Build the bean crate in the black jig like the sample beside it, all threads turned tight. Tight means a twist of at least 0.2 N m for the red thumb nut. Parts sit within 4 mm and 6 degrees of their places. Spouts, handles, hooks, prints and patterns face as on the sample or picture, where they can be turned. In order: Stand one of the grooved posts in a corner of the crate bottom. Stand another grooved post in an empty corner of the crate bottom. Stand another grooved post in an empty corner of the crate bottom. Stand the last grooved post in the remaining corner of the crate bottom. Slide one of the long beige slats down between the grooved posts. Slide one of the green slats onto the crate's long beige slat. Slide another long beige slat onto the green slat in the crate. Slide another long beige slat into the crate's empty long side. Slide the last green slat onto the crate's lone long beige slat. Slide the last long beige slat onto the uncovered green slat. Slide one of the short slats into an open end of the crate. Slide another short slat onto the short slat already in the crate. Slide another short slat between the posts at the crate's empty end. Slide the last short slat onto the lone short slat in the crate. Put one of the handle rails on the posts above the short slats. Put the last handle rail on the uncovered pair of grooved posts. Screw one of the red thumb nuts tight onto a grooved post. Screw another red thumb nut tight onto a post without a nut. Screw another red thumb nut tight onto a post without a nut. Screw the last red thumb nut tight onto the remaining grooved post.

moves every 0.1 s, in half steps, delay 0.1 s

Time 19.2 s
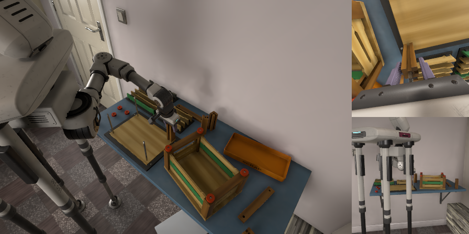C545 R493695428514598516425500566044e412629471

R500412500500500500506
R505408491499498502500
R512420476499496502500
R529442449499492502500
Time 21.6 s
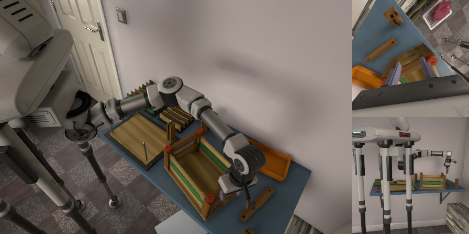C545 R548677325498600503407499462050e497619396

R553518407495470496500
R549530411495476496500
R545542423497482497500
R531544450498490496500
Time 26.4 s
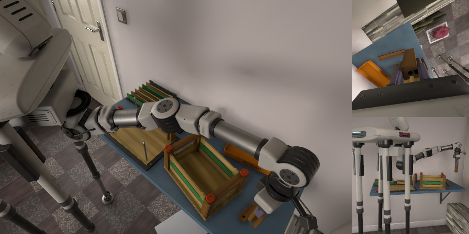C545 R560653316500600501420500440031e491613371

B473522559
B472522561
B474519555
B479515544
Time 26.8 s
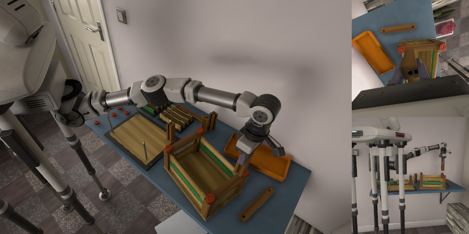C545 R555652361500600500431500427031e478613404

B488510527
R503502497500500500500
hold
hold
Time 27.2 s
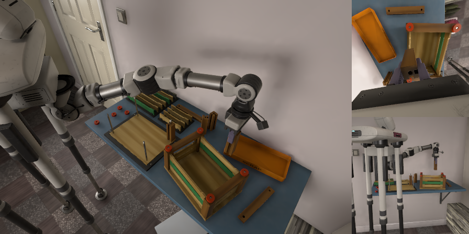C545 R553653373500600499435500424031e474613412

hold
hold
hold
hold
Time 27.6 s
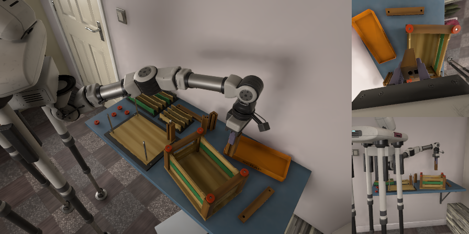C545 R553652373500600500435500424031e474613412

hold
R485498503500502500500
R468500507500506500500
R442498514500518500500
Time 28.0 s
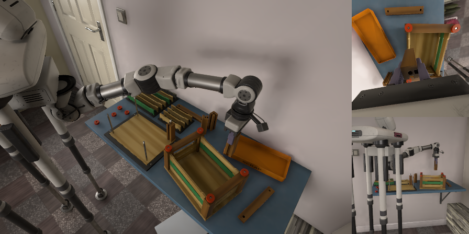C545 R550652374501600500433500426031e473612417

R419500519499532502500
R404498522499546502500
R399498526499556502500
R397498524500560500500
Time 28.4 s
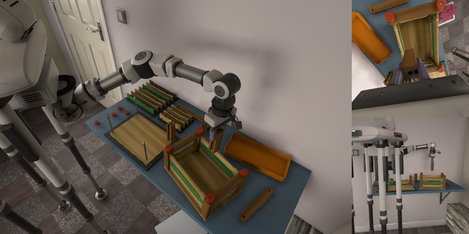C545 R531652378501600500414501449031e466608439

R397500524502560501500
R397500524500560503500
R399500523500560503500
R399500523500558503500
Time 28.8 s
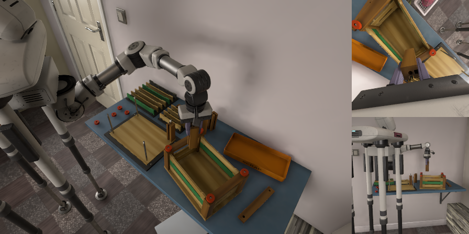C545 R510652383501600500401501490031e458608455

R397500524500558503500
R397500524499560502500
R397500524500560500500
R399502523502560501500
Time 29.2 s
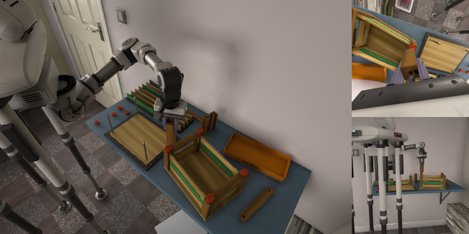C545 R488652388501600500405501531031e449611467

R400506524500558503500
R403510524500552503500
R410514522499540502500
R433518515499524502500
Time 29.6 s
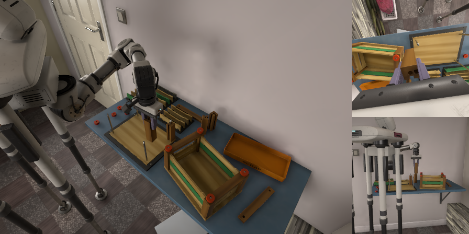C545 R468654393501600500422501563031e442616476

R460520508500510503500
R482518503
R494516501
R500510500
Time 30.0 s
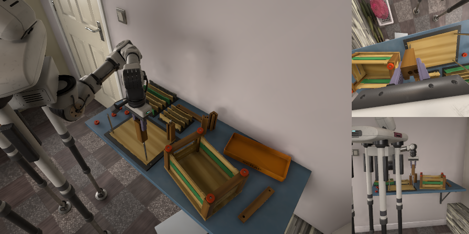C545 R463658394500600500425500566031e440619479

hold
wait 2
R500502500
R503506500
R504510501
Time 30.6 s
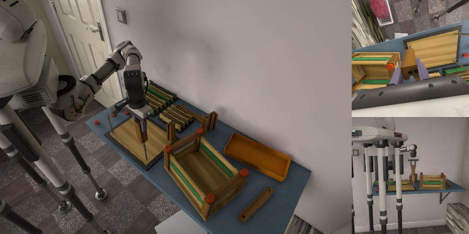C545 R463659394500600500425500566031e440620479

R504510501
R502512501
R500512500500498500500
R502512501
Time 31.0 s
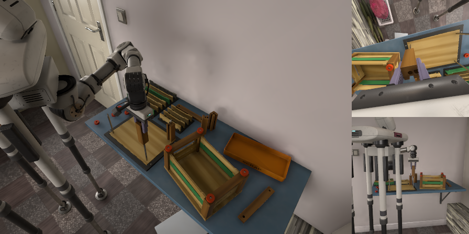C545 R463662394500600500425500566031e440621479

R502510501
R502510501
R502510501
R502510501
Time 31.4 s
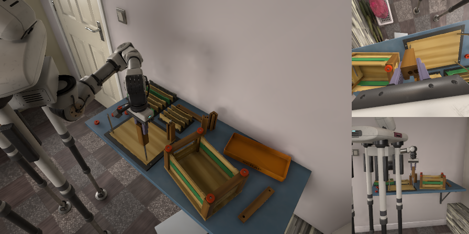C545 R464664394499600500425500566031e440622480

R497508500
R494504498501500498500
R498504496
R505502497
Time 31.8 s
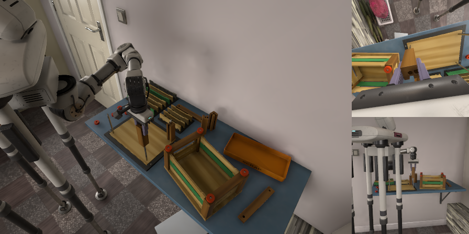C545 R463665394500600500425500566031e440622479

R504504498
R500506503
hold
hold
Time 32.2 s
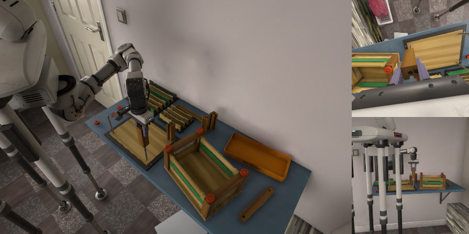C545 R464666394500600500425500566031e440623480

hold
R498514499
R500530500
R500548500
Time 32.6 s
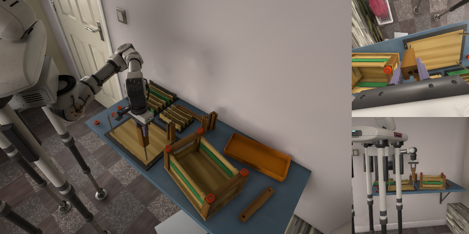C545 R463668394500600500425500566031e441624480

R500560500
R500568500
R500568500
R500568500
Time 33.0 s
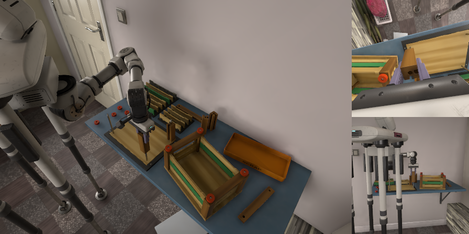C545 R464681394500600500425500566031e441631481

R499568502
R500562500
R500552500
R500538500
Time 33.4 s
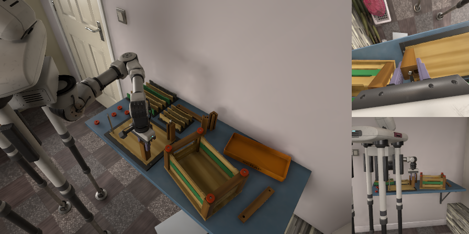C545 R463695394500600500425500566031e441637481

R500522500
R500508500
hold
hold
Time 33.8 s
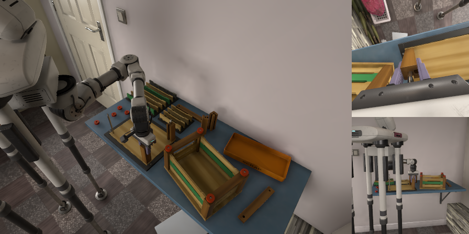C545 R463698394500600500425500566031e442638481

R500500500
hold
hold
hold
R500500500500500500513
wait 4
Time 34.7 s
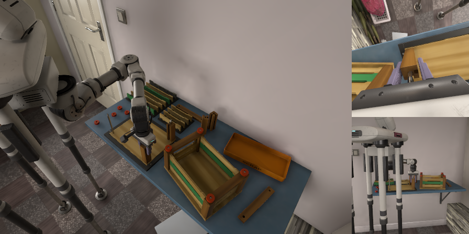C545 R463698394500600500425500566044e442638481

hold
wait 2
R500486500
R500468500
R500440500
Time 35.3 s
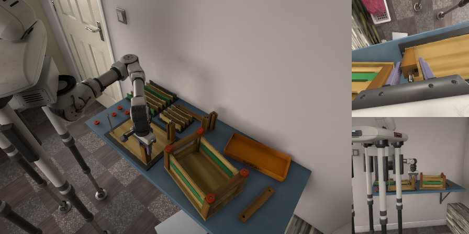C545 R463695394500600500425500566044e441636481

R502418501500500500506
R505418504
R515430510
R542450527500502500500
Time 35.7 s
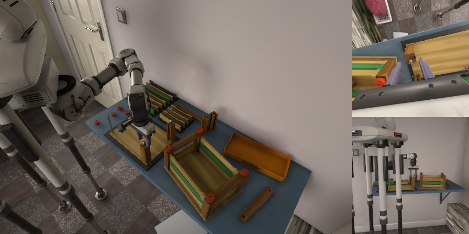C545 R465679395500600500425500566050e440628481

R568468543500504500500
R585484554500504500500
R590494558500506500500
R591502559500506500500
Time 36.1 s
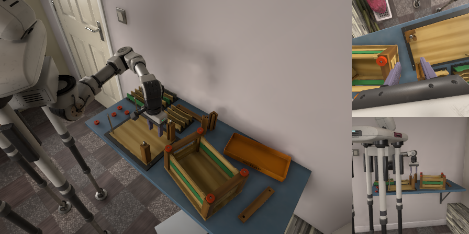C545 R481675405500600499427500568050e437629483

R593506560501506498500
R591510559501508498500
R592510558501508498500
R592512558501506498500
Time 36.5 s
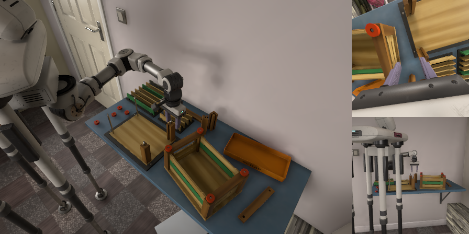C545 R500676418500600500431500572050e439631482

R592514558501506498500
R591516559501506498500
R592516558501508498500
R592516558500508497500
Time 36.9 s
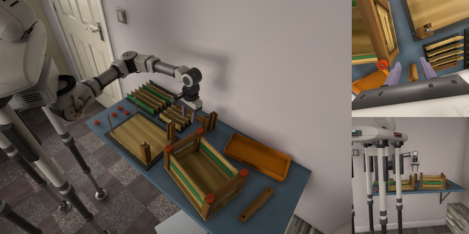C545 R519679430499600500434500575050e444633478

R592518558500506497500
R592518558501506498500
R591520556501506498500
R588524554501506498500
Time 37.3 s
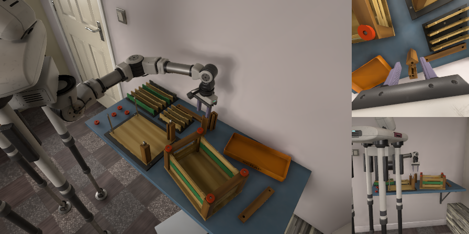C545 R538683442499600499438500578050e453634471

R580526550503504497500
R559526535503504497500
R536524519
R516514508
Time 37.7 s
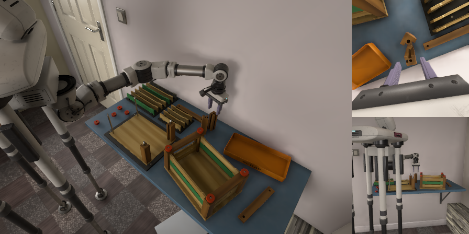C545 R550688450500600500440500580050e461636462

hold
hold
hold
R497514497
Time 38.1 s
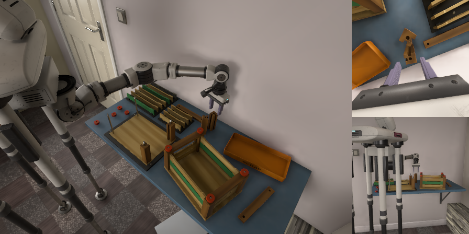C545 R551688451501600500440500580050e461636461

R494530495
R495550496
R497560500500498503500
R500554500
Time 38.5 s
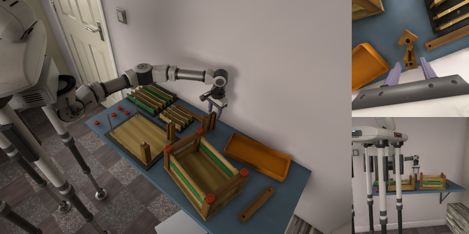C545 R550698450500600500440500580050e461641462

R500536500500500500500
R500516500
R500504500
hold
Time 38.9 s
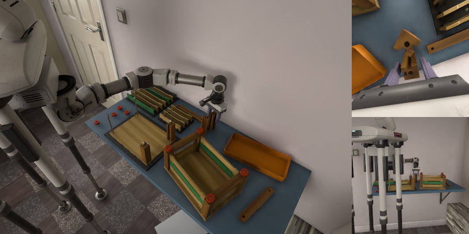C545 R550702450500600500440500580050e461643462

R500500500500500500460
R500500500500500500460
R500500500500500500460
hold
R500500500500500500460
R500500500500500500468
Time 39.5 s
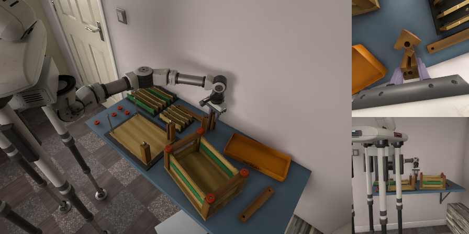C545 R550702450500600500440500580032e461643462

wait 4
R500484500
R500464500
R500434500
R497412500
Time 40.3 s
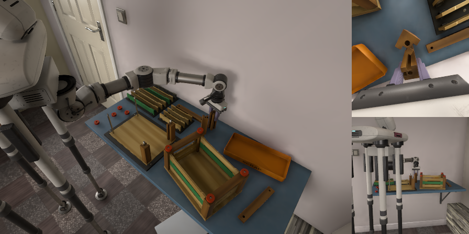C545 R550697450500600500440500580031e461640462

R497394500
R497388500
R497388500
R494390501
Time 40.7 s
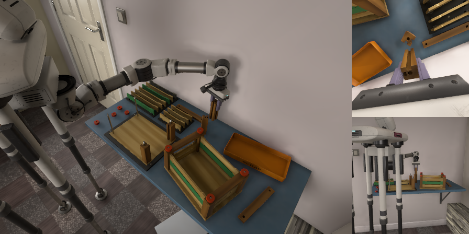C545 R549675450500600500440500580031e461628460

R489392501
R483398504
R475422505
R467452506e478484523
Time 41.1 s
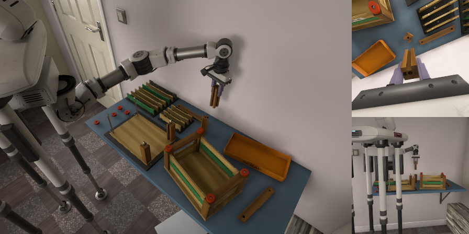C545 R547654451500600500440500580031e460618458

R447480511e457494553
R424496518499498502500e432486574
R403502521499494502500e413484584
R393502521499492502500
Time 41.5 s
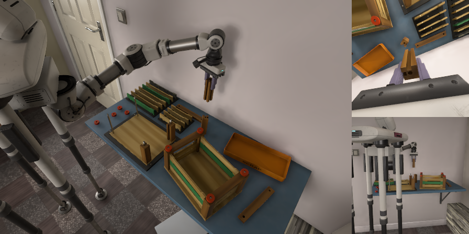C545 R534649453500600500439500579031e447615472

R390504521499492502500
R389506522499492502500
R389504522499492502500
R389502522499494502500
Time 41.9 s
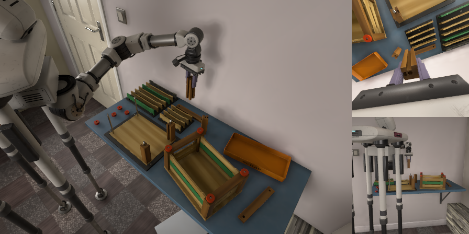C545 R511650458500600500434500575031e426615486

R389502522499494502500e388478535
R389504522499492502500e385474527
R389504522499492502500e387486521
R390504521499492502500e391504519
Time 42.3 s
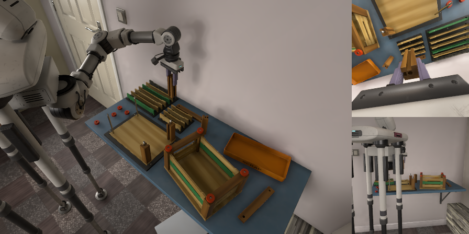C545 R488651462500600500430500572031e403612493

R389504522499492502500
R389502522499492502500
R389502522499492502500e385512499
R391504522499494502500e376488481
